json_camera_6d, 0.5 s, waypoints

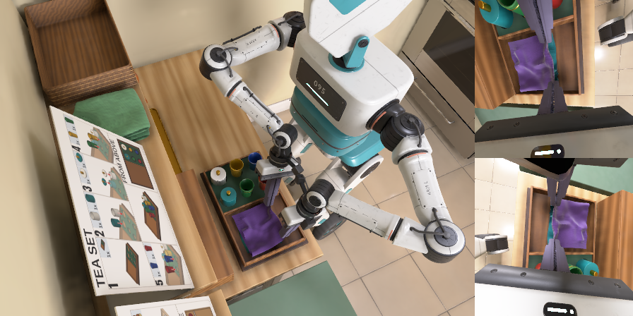R 104 143 1257, -14 80 58, -91 13 -39, 3. L 151 239 1208, -27 56 78, 88 -19 44, 3. Base. Camera 1230, 3 -49 -87
{"right": {"position": [0.104, 0.143, 1.257], "rotation": [0.389, 0.584, -0.712, -0.911, 0.128, -0.392], "gripper": 0.003}, "left": {"position": [0.151, 0.239, 1.208], "rotation": [-0.398, -0.806, 0.439, 0.876, -0.191, 0.444], "gripper": 0.003}, "base": [0.000, 0.000, 0.000]}

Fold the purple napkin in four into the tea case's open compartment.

{"right": {"position": [0.110, 0.145, 1.266], "rotation": [0.392, 0.588, -0.708, -0.906, 0.114, -0.407], "gripper": 0.000}, "left": {"position": [0.157, 0.240, 1.217], "rotation": [-0.399, -0.808, 0.433, 0.868, -0.181, 0.462], "gripper": 0.003}, "base": [0.000, 0.000, 0.000]}
